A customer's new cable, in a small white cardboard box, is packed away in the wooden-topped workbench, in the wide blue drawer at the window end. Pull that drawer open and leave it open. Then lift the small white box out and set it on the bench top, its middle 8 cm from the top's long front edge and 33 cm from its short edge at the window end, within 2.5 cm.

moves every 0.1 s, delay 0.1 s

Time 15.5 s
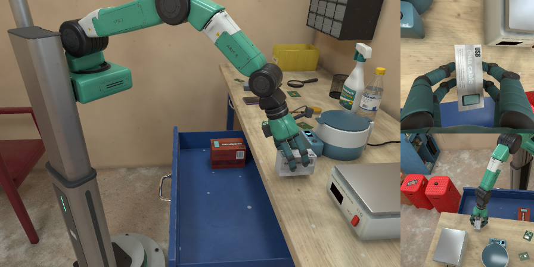C529 R568617418540590484507479402037t518473646i518526646m482525646r482472646e488518457

R499502500
hold
hold
R500501500
R500503500
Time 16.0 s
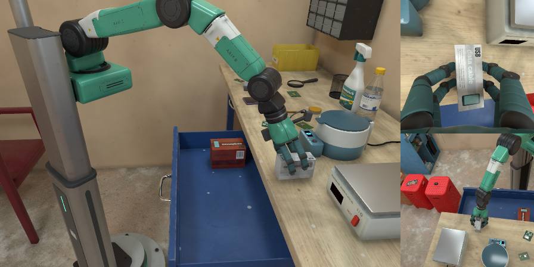C529 R568618418540590483507479402037t518473646i518526646m482525646r482472646e488518456

R500505500
R500505500
R500504500
R500504500
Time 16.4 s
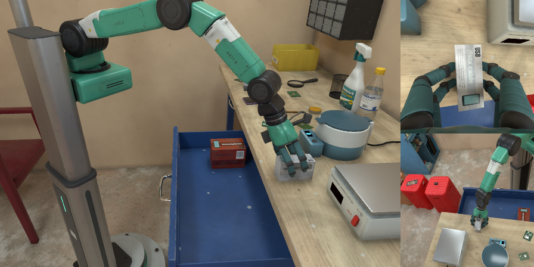C529 R568620418540590483507479402037t518473646i518526646m482525646r482472646e488520456

R500500500
hold
hold
hold
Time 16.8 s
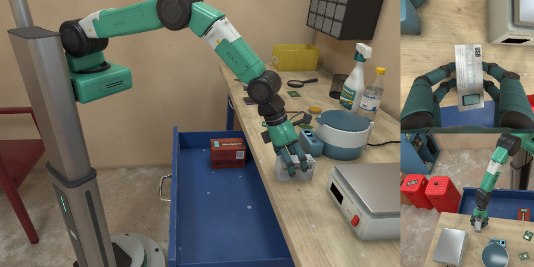C529 R568620418540590483507479402037t518474646i518526646m482525646r482472646e488520456

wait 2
Ri500483495m500483495r500519494
Rt500506498i500492498m500492498r500509498
Rt500499500i500500501m500500501r500499500
Rt500498500i500502500m500502500r500498500
Rt500496500i500504500m500504500r500496500
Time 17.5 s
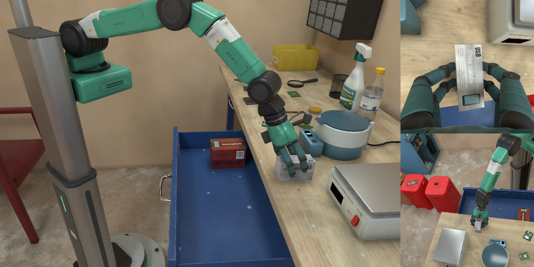C529 R568620418540590483507479402040t518472646i518528647m482526647r482471646e488520456

hold
Rt500497500
Ri500502500m500503500
Rm500503500
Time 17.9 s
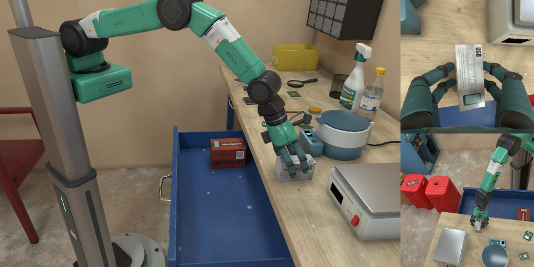C529 R568620418540590483507479402047t518468646i518531646m482530646r482468646e488520456

R498495501t500487500i500513500m500514500r500488500
R495487502t500485500i500515500m500516500r500485500
R490477504
R486470506m500507500
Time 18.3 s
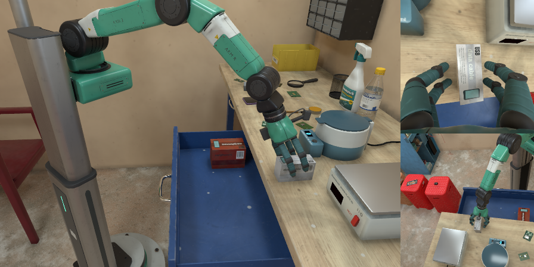C529 R566615419541590483507479402074t518455646i518544647m482544646r482455646e486514457

R483466506
R479464506500500501500
R478467505i500501500
R479473504500501501500
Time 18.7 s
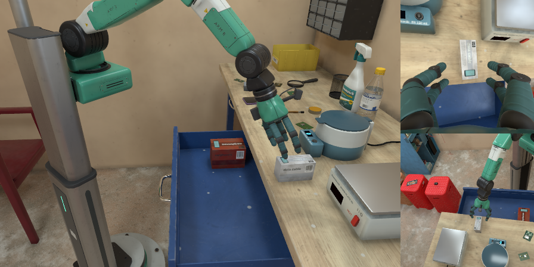C529 R557600422540590483507479403077t518453646i518546646m482547647r482453646e479497460

R482480503
R486485502
R491490501
hold
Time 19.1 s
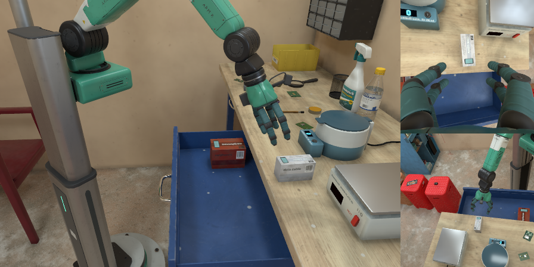C529 R551593423540590483506479402078t518453646i518547646m482547647r482453646e474489461

hold
hold
hold
hold
